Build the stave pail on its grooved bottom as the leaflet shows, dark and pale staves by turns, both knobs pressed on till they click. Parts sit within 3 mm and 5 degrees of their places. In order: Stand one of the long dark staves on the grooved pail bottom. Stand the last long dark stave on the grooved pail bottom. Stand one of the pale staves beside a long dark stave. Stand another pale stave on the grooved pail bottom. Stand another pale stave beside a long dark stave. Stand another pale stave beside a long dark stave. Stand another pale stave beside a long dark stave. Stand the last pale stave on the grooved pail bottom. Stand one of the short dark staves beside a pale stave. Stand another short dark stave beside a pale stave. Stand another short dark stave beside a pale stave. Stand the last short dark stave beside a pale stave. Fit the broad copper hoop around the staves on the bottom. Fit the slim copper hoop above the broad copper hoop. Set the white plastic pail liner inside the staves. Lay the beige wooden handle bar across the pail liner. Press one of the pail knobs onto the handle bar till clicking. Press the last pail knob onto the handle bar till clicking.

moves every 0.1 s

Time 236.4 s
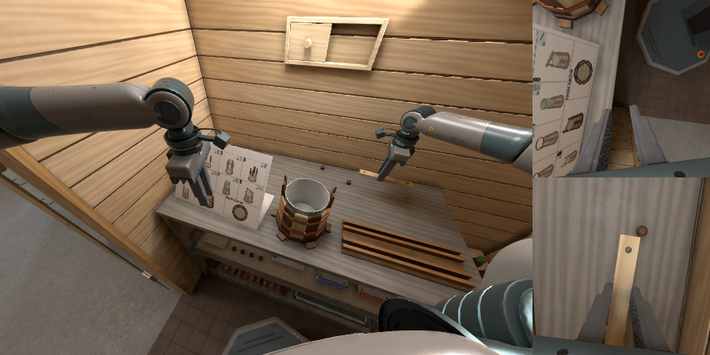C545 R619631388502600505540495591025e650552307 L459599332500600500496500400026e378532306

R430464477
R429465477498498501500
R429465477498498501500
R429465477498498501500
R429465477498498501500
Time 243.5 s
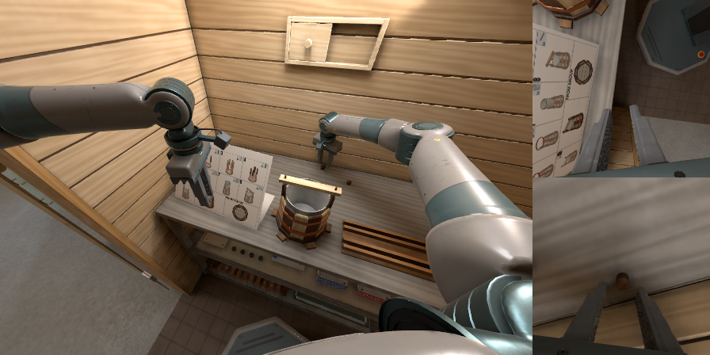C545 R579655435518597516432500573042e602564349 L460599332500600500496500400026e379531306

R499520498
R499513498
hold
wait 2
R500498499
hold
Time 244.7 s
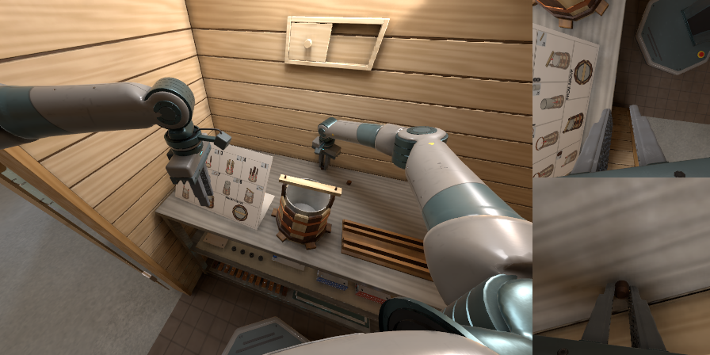C545 R579660435518597517432500573020e600567349 L460599332500600500496500400026e379531306

R499488499
R497476496
R493463490500499500500
R485453479e516473495
R476448468500498500500e519467493
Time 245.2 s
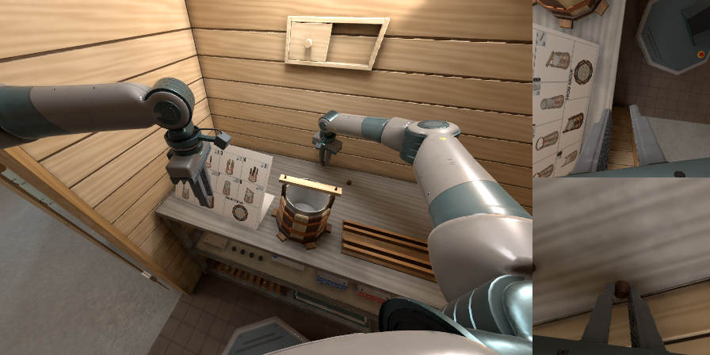C545 R577650432518597517431500573020e605561348 L460599332500600500496500400026e379531306

R468448458e519468492
R463451451499498500500
R460456447499498500500
R458458445499498500500
R457461444499498500500
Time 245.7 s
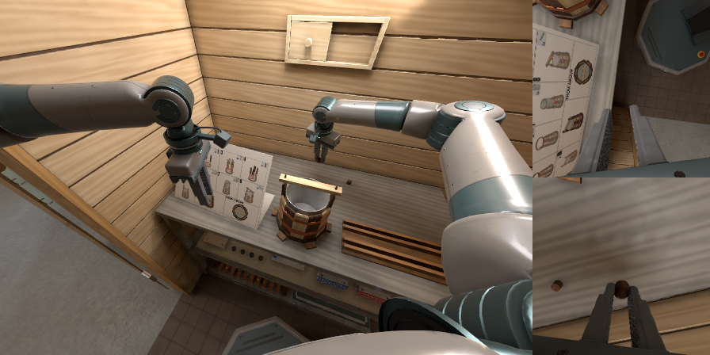C545 R562630414517597519429499571020e613549344 L460598332500600500496500400026e379531306

R456462443499498500500
R455463443499497500500
R455463444
R454462444498497500500
R455463444498497500500e479478509
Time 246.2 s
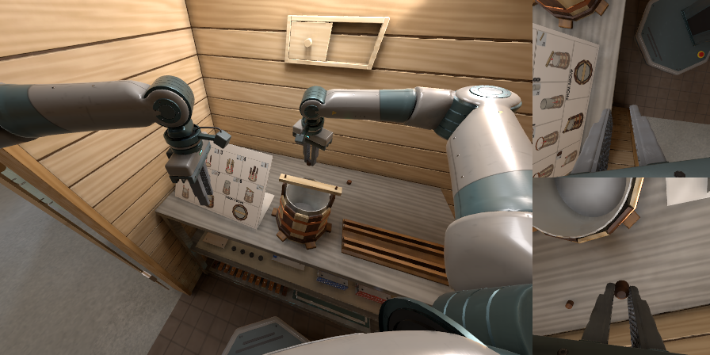C545 R544614391516597519427499568020e611541345 L460598332500600500496500400026e379531306

R454463444e475475510
R454464444499498500500
R455465445499498500500
R457467448
R464472456
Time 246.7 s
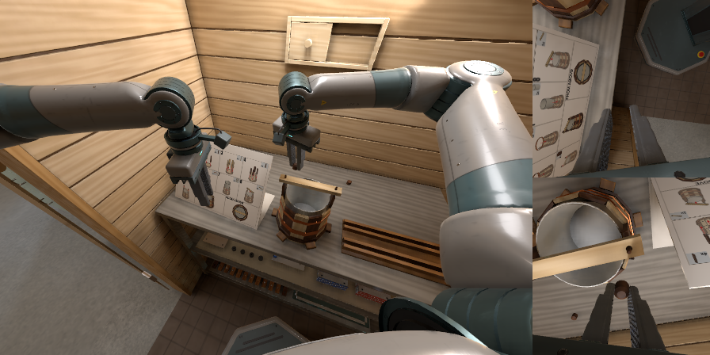C545 R526600369516597520424499565020e600531348 L460599332500600500496500400026e379531306

R473480466
R483487478
R491493488
hold
hold
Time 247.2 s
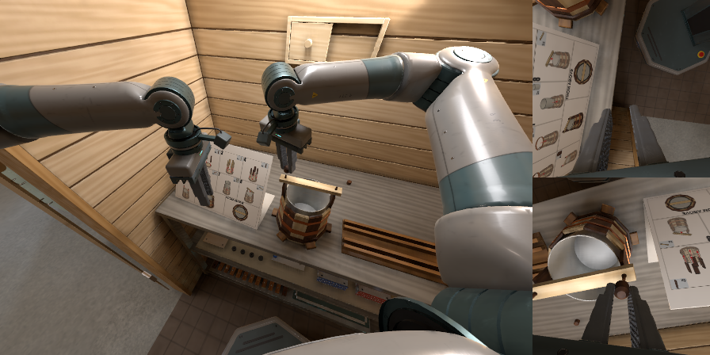C545 R519595361516597519424500565020e593527350 L460599332500600500496500400026e379531306

hold
hold
hold
R500500498
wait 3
R499504500
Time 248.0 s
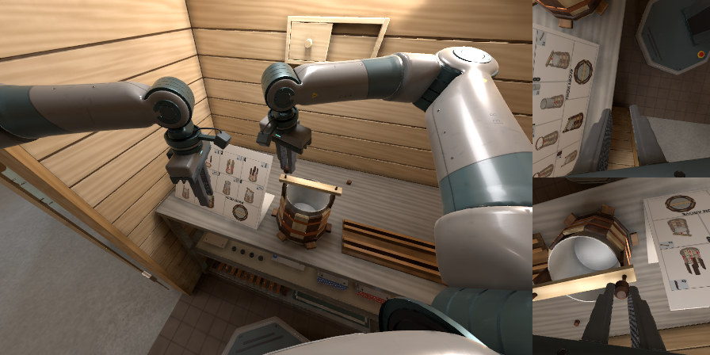C545 R519595360516597519424500565020e593527350 L460599332500600500496500400026e379531306

R499509501
R499513501500500499500
R499513500
R499512499
R500511499
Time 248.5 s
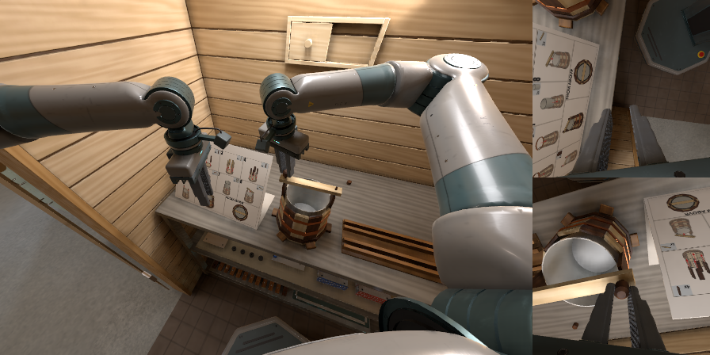C545 R518600361516597518424500565020e592530351 L460599332500600500496500400026e379531306

R500510498
R500510499
R500509499
R500509499
R501510499
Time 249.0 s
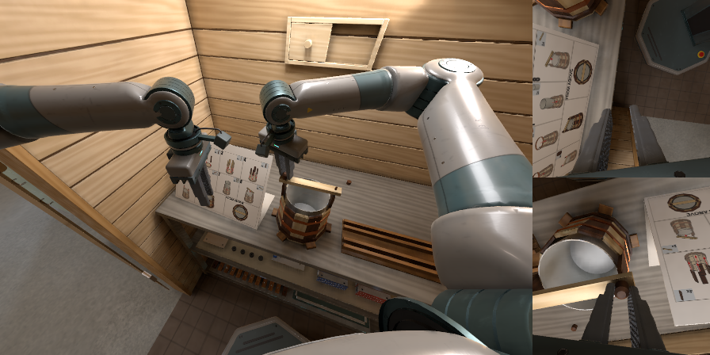C545 R518603362516597519424500565020e592532352 L460599332500600500496500400026e379531307

R501509499
R501505499
R501502499
hold
hold
hold
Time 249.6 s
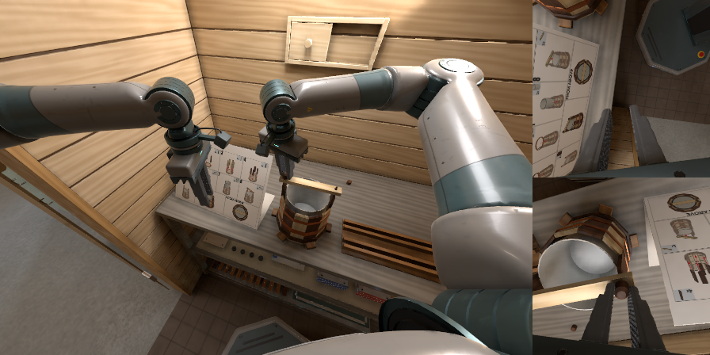C545 R518603361516597519424500565020e592532352 L460599332500600500496500400026e379531307

R500499499500500500500
hold
R500499499
hold
R500499498500500500522
hold
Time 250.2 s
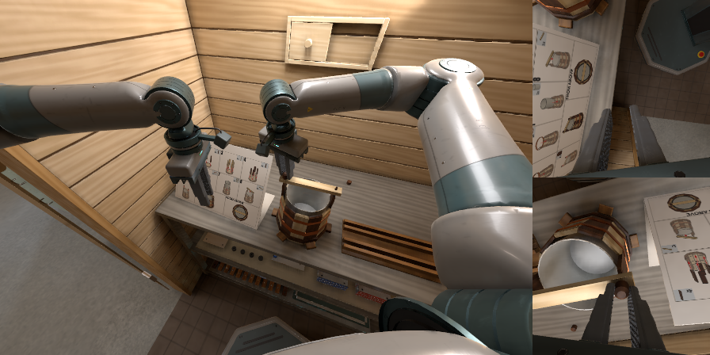C545 R518603361516597519424500565025e592532352 L460598332500600500496500400026e379531306

hold
R500499499
hold
R500494499
R500487498
R502482500
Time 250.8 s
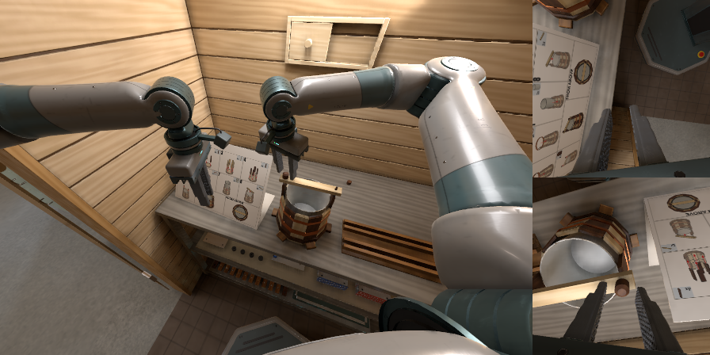C545 R518600361516597518424500565042e592531351 L460599332500600500496500400026e379531306

R506482502
R518491509
R532502518499500501500
R547515527499499501500
R558523533498499502500
